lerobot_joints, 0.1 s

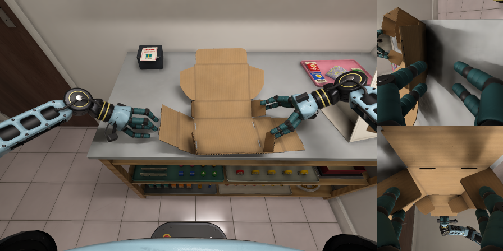R joints 43 62 -45 78 -60 83 2, 486 -286 879, -2 77 -64, -100 -3 0, 110, tips 19 -64 131, 19 62 131, -19 63 131, -19 -62 131. L joints 49 65 -65 105 -61 53 111, 450 137 867, 4 -79 -62, -3 61 -79, 37, tips 18 26 131, 19 -27 131, -19 -27 131, -19 27 131. Torso joints 652. Base. Head 1 55. Camera 127 0 1341, 58 1 -82, 1 -100 0
{"right_j1.pos": 42.7, "right_j2.pos": 62.0, "right_j3.pos": -44.6, "right_j4.pos": 77.7, "right_j5.pos": -60.0, "right_j6.pos": 83.4, "right_j7.pos": 1.5, "right_grip.pos": 98, "right_thumb_x.pos": 18.5, "right_thumb_y.pos": -63.7, "right_thumb_z.pos": 130.9, "right_index_x.pos": 18.6, "right_index_y.pos": 62.1, "right_index_z.pos": 131.4, "right_middle_x.pos": -18.6, "right_middle_y.pos": 63.0, "right_middle_z.pos": 131.3, "right_ring_x.pos": -18.6, "right_ring_y.pos": -62.5, "right_ring_z.pos": 131.3, "left_j1.pos": 48.8, "left_j2.pos": 64.6, "left_j3.pos": -64.9, "left_j4.pos": 104.5, "left_j5.pos": -61.3, "left_j6.pos": 53.4, "left_j7.pos": 110.7, "left_grip.pos": 33, "left_thumb_x.pos": 18.3, "left_thumb_y.pos": 26.4, "left_thumb_z.pos": 131.3, "left_index_x.pos": 18.6, "left_index_y.pos": -26.7, "left_index_z.pos": 131.2, "left_middle_x.pos": -18.6, "left_middle_y.pos": -27.4, "left_middle_z.pos": 130.8, "left_ring_x.pos": -18.6, "left_ring_y.pos": 27.0, "left_ring_z.pos": 130.8, "t1.pos": 651.9, "forward.pos": 0.0, "left.pos": 0.0, "turn_left.pos": 0.0, "pan.pos": 0.6, "tilt.pos": 54.6}

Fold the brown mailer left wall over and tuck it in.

{"right_j1.pos": 44.7, "right_j2.pos": 66.6, "right_j3.pos": -44.2, "right_j4.pos": 82.1, "right_j5.pos": -61.2, "right_j6.pos": 82.0, "right_j7.pos": 12.9, "right_grip.pos": 100, "right_thumb_x.pos": 18.5, "right_thumb_y.pos": -66.8, "right_thumb_z.pos": 130.8, "right_index_x.pos": 18.6, "right_index_y.pos": 66.4, "right_index_z.pos": 131.3, "right_middle_x.pos": -18.6, "right_middle_y.pos": 67.1, "right_middle_z.pos": 131.1, "right_ring_x.pos": -18.6, "right_ring_y.pos": -66.1, "right_ring_z.pos": 131.2, "left_j1.pos": 61.7, "left_j2.pos": 64.1, "left_j3.pos": -66.3, "left_j4.pos": 110.3, "left_j5.pos": -73.9, "left_j6.pos": 66.5, "left_j7.pos": 128.6, "left_grip.pos": 27, "left_thumb_x.pos": 18.3, "left_thumb_y.pos": 23.0, "left_thumb_z.pos": 130.8, "left_index_x.pos": 18.6, "left_index_y.pos": -22.3, "left_index_z.pos": 130.7, "left_middle_x.pos": -18.6, "left_middle_y.pos": -24.0, "left_middle_z.pos": 130.8, "left_ring_x.pos": -18.6, "left_ring_y.pos": 23.6, "left_ring_z.pos": 130.8, "t1.pos": 651.9, "forward.pos": 0.0, "left.pos": 0.0, "turn_left.pos": 0.0, "pan.pos": 0.5, "tilt.pos": 54.6}
